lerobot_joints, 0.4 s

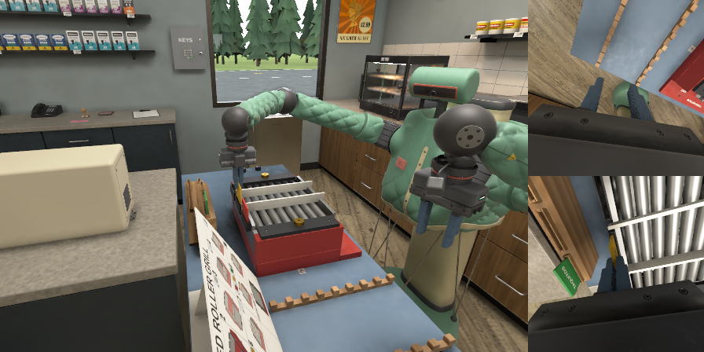R joints 110 16 -100 75 -71 90 -32, 880 53 212, 1 0 -100, -100 1 -1, 4. L joints 114 81 -86 113 105 -113 -130, 582 535 282, 0 0 -100, 24 -97 0, 42. Torso joints 487. Base. Camera 1038 898 613, -26 -88 -40, -96 28 0
{"right_j1.pos": 109.9, "right_j2.pos": 15.8, "right_j3.pos": -100.2, "right_j4.pos": 75.0, "right_j5.pos": -70.9, "right_j6.pos": 90.0, "right_j7.pos": -31.6, "right_grip.pos": 3, "left_j1.pos": 114.2, "left_j2.pos": 80.6, "left_j3.pos": -86.3, "left_j4.pos": 113.4, "left_j5.pos": 105.2, "left_j6.pos": -113.2, "left_j7.pos": -129.9, "left_grip.pos": 38, "t1.pos": 486.5, "forward.pos": 0.0, "left.pos": 0.0, "turn_left.pos": 0.0}

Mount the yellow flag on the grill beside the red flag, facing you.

{"right_j1.pos": 109.8, "right_j2.pos": 15.8, "right_j3.pos": -100.2, "right_j4.pos": 75.0, "right_j5.pos": -71.0, "right_j6.pos": 89.9, "right_j7.pos": -31.8, "right_grip.pos": 0, "left_j1.pos": 114.2, "left_j2.pos": 80.5, "left_j3.pos": -86.4, "left_j4.pos": 113.4, "left_j5.pos": 105.1, "left_j6.pos": -113.1, "left_j7.pos": -129.9, "left_grip.pos": 38, "t1.pos": 486.5, "forward.pos": 0.0, "left.pos": 0.0, "turn_left.pos": 0.0}
